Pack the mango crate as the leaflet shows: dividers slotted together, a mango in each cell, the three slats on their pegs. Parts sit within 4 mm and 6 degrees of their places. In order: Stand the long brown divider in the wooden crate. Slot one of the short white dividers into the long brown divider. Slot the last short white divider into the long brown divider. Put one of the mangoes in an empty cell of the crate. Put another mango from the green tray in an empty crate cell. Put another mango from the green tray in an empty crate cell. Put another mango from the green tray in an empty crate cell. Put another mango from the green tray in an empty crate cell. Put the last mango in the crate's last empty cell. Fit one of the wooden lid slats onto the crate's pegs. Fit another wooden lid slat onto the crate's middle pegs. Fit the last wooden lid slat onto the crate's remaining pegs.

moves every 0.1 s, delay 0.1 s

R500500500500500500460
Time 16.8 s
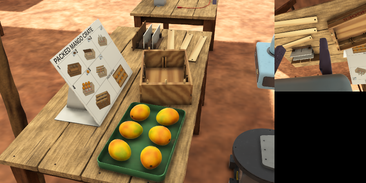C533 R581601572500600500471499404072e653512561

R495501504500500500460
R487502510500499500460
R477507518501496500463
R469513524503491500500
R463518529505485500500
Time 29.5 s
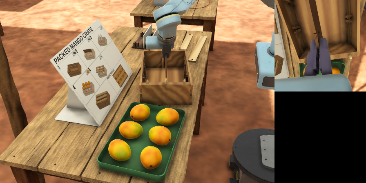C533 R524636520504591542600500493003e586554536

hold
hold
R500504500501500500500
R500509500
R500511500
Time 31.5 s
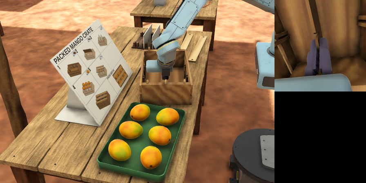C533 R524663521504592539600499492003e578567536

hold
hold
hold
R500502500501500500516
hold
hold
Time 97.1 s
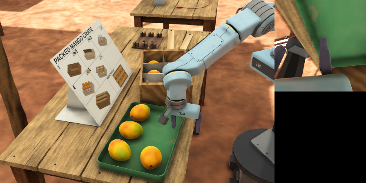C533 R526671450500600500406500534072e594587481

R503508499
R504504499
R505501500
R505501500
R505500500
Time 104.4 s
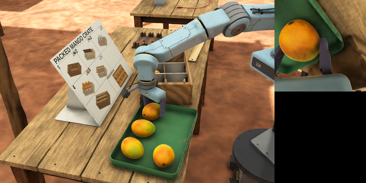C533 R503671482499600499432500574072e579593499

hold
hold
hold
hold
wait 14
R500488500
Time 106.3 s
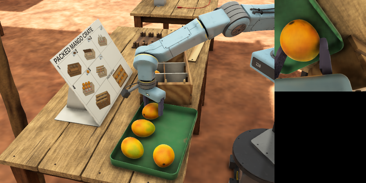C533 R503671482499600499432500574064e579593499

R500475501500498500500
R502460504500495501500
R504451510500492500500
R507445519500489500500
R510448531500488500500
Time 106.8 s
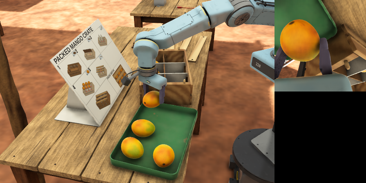C533 R504655484498600499427499568064e582582501

R514458542500486499500
R517470551500485499500
R519483557500484499500
R521492560500484500500
R520501561500484500500
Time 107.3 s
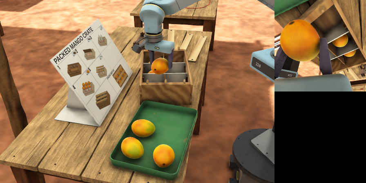C533 R512635508499600499411499546064e589557512

R520506561500484499500
R520510560500485499500
R520513559500486499500
R519514558500488500500
R518515555500490500500e499494536
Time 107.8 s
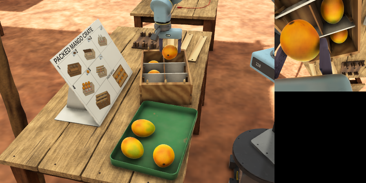C533 R523639541499600499402500519064e592545530

R515517542500493499500
R510519529
R505520513500499500500
R502519504
R500512500
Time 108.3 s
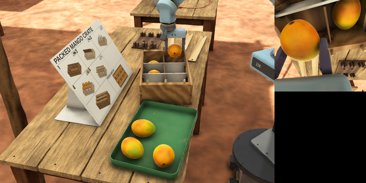C533 R530649561499600498400500508064e590546543

hold
hold
hold
R500503501
R500508502
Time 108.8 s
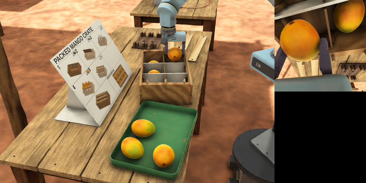C533 R530653561499600498400499508064e589547543

R500512501
R500513500
R500510500
R499507500
R499506500
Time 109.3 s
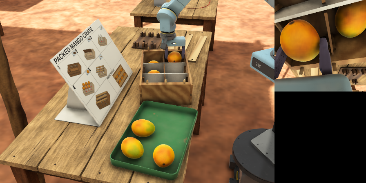C533 R530659562499600498400499508064e586550544

R500506500
R501505500
R501504500
R502503500
R502503499
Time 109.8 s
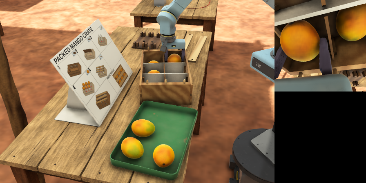C533 R530662562499600498400499508064e585552544

R502503499
R501506500
R501508500
R500509500
R500510500
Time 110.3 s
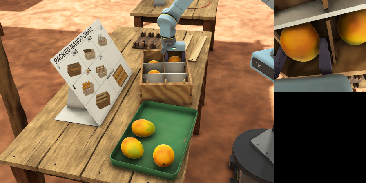C533 R530665562500600498400500507064e584554544

R500510500
R500508500
R500506500
hold
R500501500
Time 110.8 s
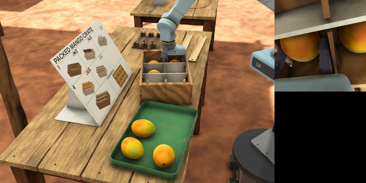C533 R530670562500600498400500508064e581557545

hold
hold
R499500501500500500503
hold
R499500500
hold
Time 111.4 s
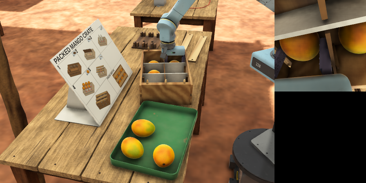C533 R530670562499600498400499508066e581557545

hold
hold
hold
hold
R501493500
R501486500
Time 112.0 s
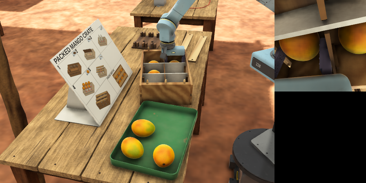C533 R529670562499600498400500508067e581557545

R501477500
R500471500
R499464498
R497461493500501500500
R492468475500506501500
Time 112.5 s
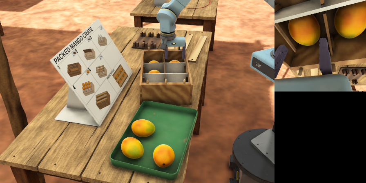C533 R529656561499600498400499508067e587550543

R486479457500512501500
R482488446500518502500
R481492444500522503500
R481495442499524503500
R480497441498526503500
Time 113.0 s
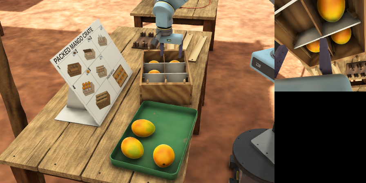C533 R522645539496600499406496533067e591548527

R480499442498528503500
R481499443498529504500e501520464
R481500442498529504500
R480502444497528504500
R479504443496528504500
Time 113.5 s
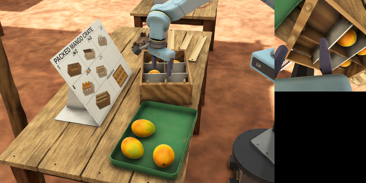C533 R511644507489599499436493576067e591559506

R480505443496527504500
R481507445496524504500
R481509449496521504500
R483511457497517503500
R486514466498513502500
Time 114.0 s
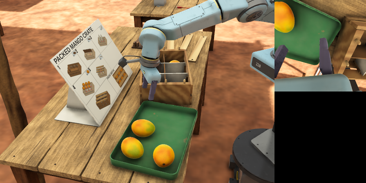C533 R500647475482598499478497598067e588581492

R489516475498510502500
R493518484498506501500
R496515493
R497508498
hold
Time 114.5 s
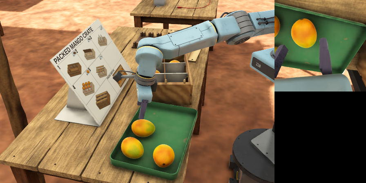C533 R496655463480598499494499600067e582599493

hold
R500500501
hold
R502503499500502500505
R506510497500506500500
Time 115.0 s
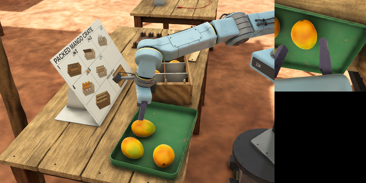C533 R496656462480598499494500600067e582600493

R510516495500509500500
R511517495499509501500
R509515495499509501500
R505508497
R502503499500502500500
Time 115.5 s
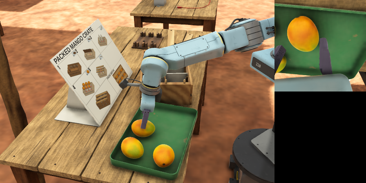C533 R500663460479598501509501600072e588604483

hold
R500500500
hold
hold
R500506500500499500500
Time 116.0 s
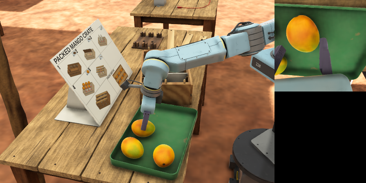C533 R501664460479598501510501599072e589605482

R501511500
R500513500e501510499
R500511499e500511499
R499510500e499511500
R499507500e499510500
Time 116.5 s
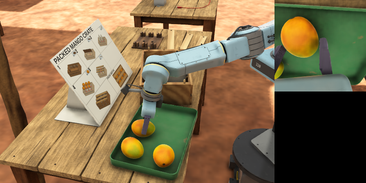C533 R501669460479598501509501600072e589609482

R499507500
R499505500
R499502499
R499500497e498506501
hold
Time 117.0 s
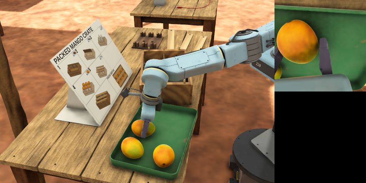C533 R500672459479598501509501600072e588612483

hold
hold
hold
R500500500500500500491
hold
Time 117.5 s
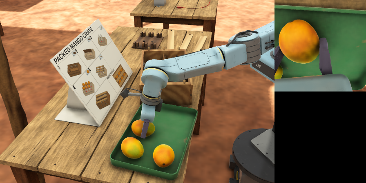C533 R500672459479598501509501600072e588614483

hold
R500500500500500500496
hold
R500500500
R500500500500500500496
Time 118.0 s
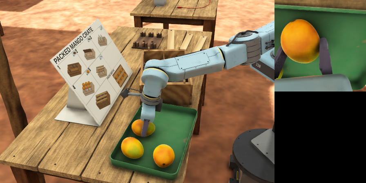C533 R500672459479598501509501600064e588614483

R500500500500500500490
hold
R500500500500500500510
hold
hold
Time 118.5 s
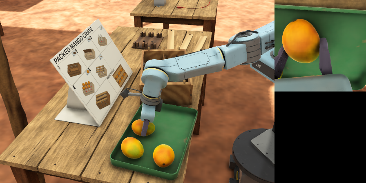C533 R500672459479598501509501600062e588614483

R500500500500500500491
hold
hold
hold
R500488500500499500500
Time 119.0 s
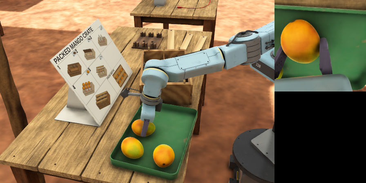C533 R500671459479598501509501600064e588614483

R501475503500497500500
R504461510501490499500
R508456519502482498500
R512455530501476497500
R515461540501473497500e513447500
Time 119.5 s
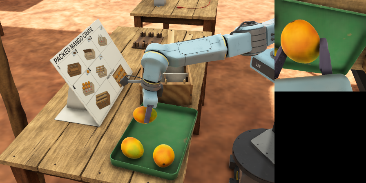C533 R502657463480598500494499600064e592602480

R518469547501470497500
R520476550501468497500
R520483552501467498500
R519487553500467498500
R519490553499468499500
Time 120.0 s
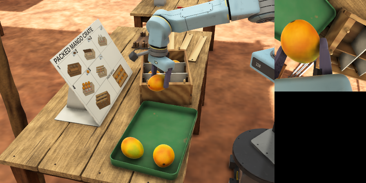C533 R511641489487599492441499581064e597574484

R519493555499468500500
R521496556499468500500
R521500558498468500500
R521505559498471500500
R519510557498475501500
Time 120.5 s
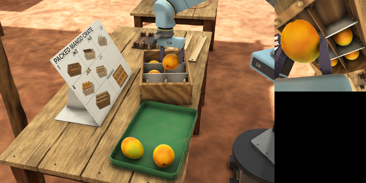C533 R522638518494599484406500533064e596555503

R514519540498483501500
R509526524499491500500
R504528510e488513502
R501523503
R500512500
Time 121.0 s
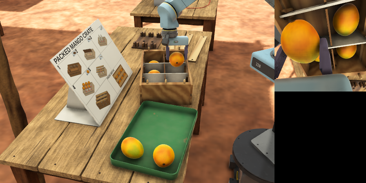C533 R529649537498598481400499506064e590553516

hold
hold
R500500500
hold
R500504500499500500500
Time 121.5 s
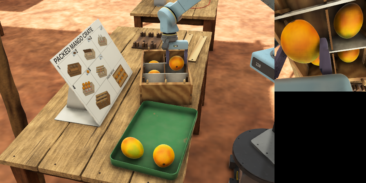C533 R529653537498598481400499506064e589555516

R500508500
R499511500
R500511500
R499509500
R499507500
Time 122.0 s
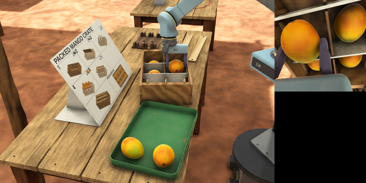C533 R529658537498598480400499506064e587558516

R499506500
R500506500
R500505500
R501504500
R502503500
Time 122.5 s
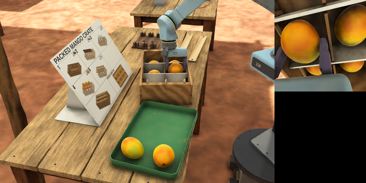C533 R528661537498598480400499506064e585560516

R503503500
R502503500
R502506500
R501509500
R500511500
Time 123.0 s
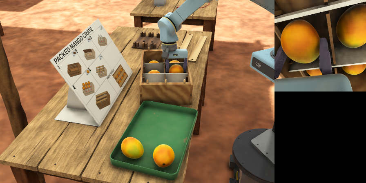C533 R529664537498598480400499506064e585561516

R500511500
R500510500
R500509500
R500508500
hold
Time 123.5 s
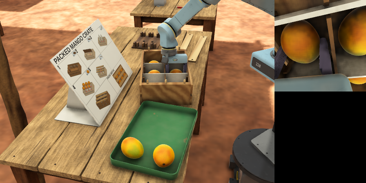C533 R529669537498598480400499506064e583565516

hold
hold
R499500500500500500503
hold
R499500500
hold
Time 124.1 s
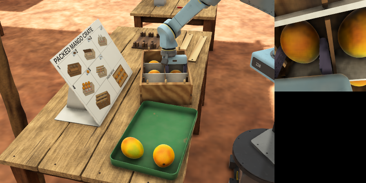C533 R528670537498598480400499506066e582565516

hold
hold
hold
R500493500
R500485500
R501477500
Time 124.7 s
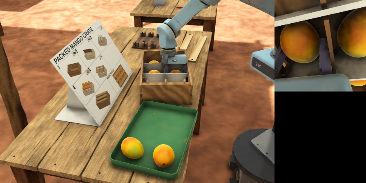C533 R528669537498598480400499506067e582565516

R501471500
R500463499
R500458495500498500500
R499461482500490502500
R499467467499480505500
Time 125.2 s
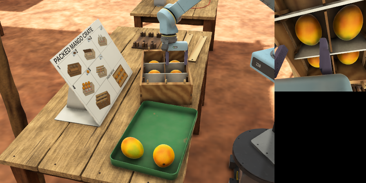C533 R528652536498598480400499505067e589554517

R499478459499474507500e517486490
R499486458500471508500
R499492459500470508500
R499494461500470508500
R499496463500470508500
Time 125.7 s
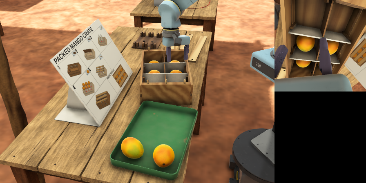C533 R528640516496598478410487458067e598547512

R499497464500470508500
R499498466500470509500
R499499467500471509500
R499500467501470509500
R499501468501470509500
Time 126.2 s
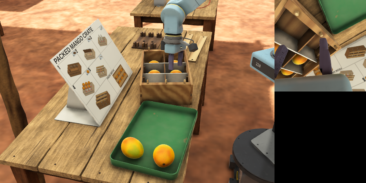C533 R527638496493597476451476417067e600546510

R500501468501470509500
R500501469501471509500
R499502469501471509500
R499502468501471509500
R499503468501471509500e498508491
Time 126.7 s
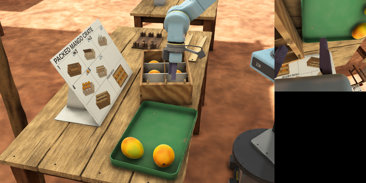C533 R526639479491596474508475404067e599548508

R499503468501471510500
R500505467502471510500
R500505467502471510500
R499507466502471510500
R498508467502471510500
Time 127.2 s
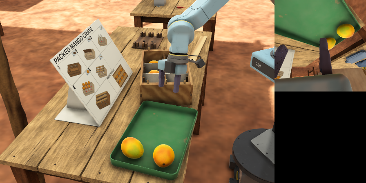C533 R526641460489595472563485424067e597553504

R499509465502471510500
R500511464502471510500
R500516464502472511500
R499521465502472511500
R499526469502475510500
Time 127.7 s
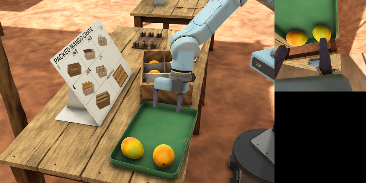C533 R525648441487594470595503469067e593564497

R499530475502479508500
R500527485501487505500
R500521494500495502500
R500511499500499501500
hold
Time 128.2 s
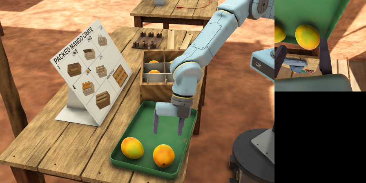C533 R525661430486594468599516502067e589577492

hold
hold
R497506490502500500505
R495513480504500500500
R495520475504500500500
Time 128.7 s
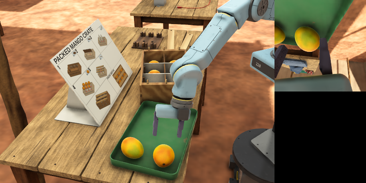C533 R524663428485594469599516502070e589580490

R494522477503500500500
R495521483
R497517491
R497508497
R497502498
